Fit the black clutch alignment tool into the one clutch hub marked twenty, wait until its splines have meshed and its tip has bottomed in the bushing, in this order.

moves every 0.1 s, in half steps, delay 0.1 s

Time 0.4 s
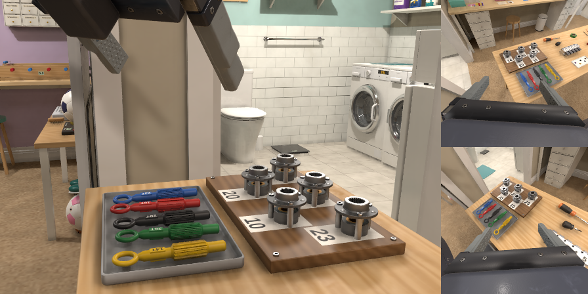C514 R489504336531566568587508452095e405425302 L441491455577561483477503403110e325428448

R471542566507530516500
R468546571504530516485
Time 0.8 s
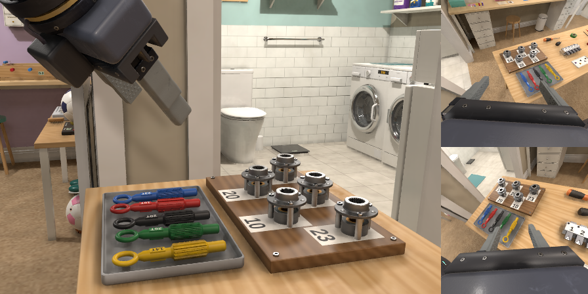C514 R483514351538568563573520435060e402424303 L441491455577561483477503403110e325428448

R466556575497526517500
R468556574494522514486
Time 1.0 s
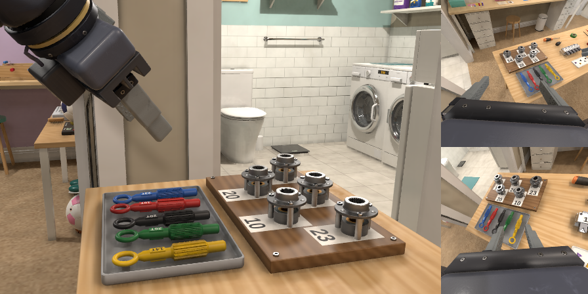C514 R480520359539571558564524427045e403424303 L441491455577561483477503403110e325428448

R469558573490520512500
R471558571488520511500
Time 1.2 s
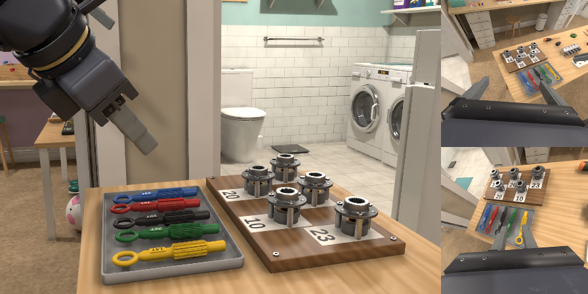C514 R476527367540575553557526422032e408425305 L441491455577561483477503403110e325428448

R471560571486518508500
R474562568483518505500
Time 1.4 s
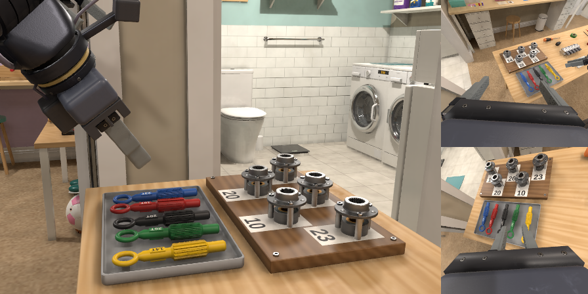C514 R473533376540579547549524416032e415425310 L441491455577561483477503403110e325428448

R476564569480518502500e557514617
R481566567479518498500e552524629
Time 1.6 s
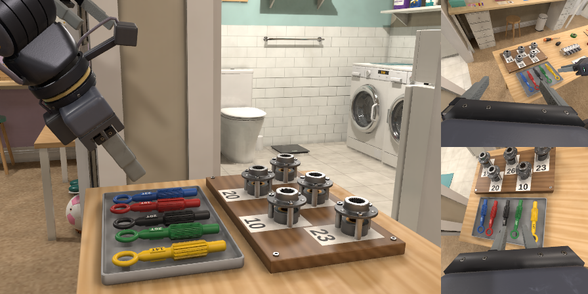C514 R471541383542582538543519412032e422427320 L441491455577561483477503403110e325428448

R485562560480518494500e544534623
R490558551485518492500e534540613
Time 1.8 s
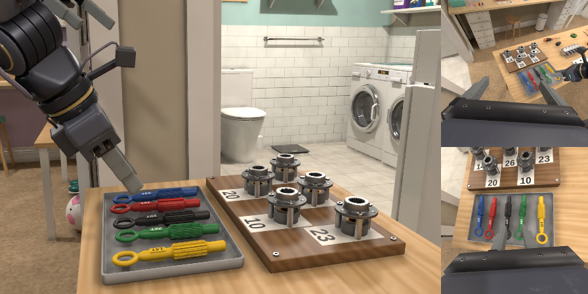C514 R469548391545585528537511408032e428429335 L441491455577561483477503403110e325428448

R494546538488516493500e521536593
R498536527490512493500
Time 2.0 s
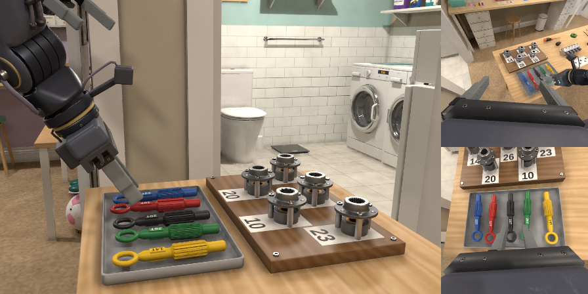C514 R468554396549585520531504405032e432433347 L441491455577561483477503403110e325428448

R498520513495508494500
L499498496
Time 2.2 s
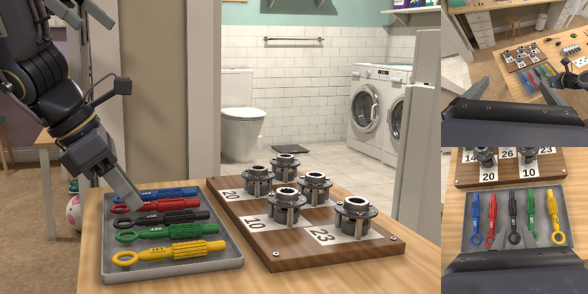C514 R468558398552584515527501404032e433437355 L441491455577561483477503403110e325428448

hold
R499498499
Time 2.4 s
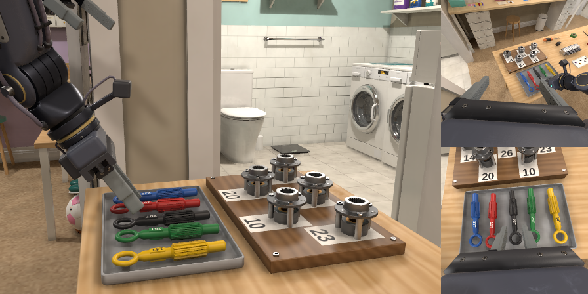C514 R468558399553584514526500403032e433438358 L441491455577561483477503403110e325428448

hold
R506508500
